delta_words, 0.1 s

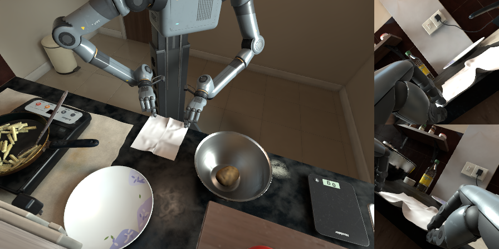R -105 702 616, 23 75 -62, 3 -64 -77, 0, tips 17 36 124, 24 49 125, 6 43 75, -13 41 67. L 54 705 566, -19 77 -61, 24 64 73, 0, tips 17 -34 124, 24 -51 125, 6 -44 75, -13 -40 67. Camera 1577, 6 78 63, 100 -7 0

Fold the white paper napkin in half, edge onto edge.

R away 1t500508499i500499499m500500500r500500500 L right 0t500495500i500504499m500500500r500500499
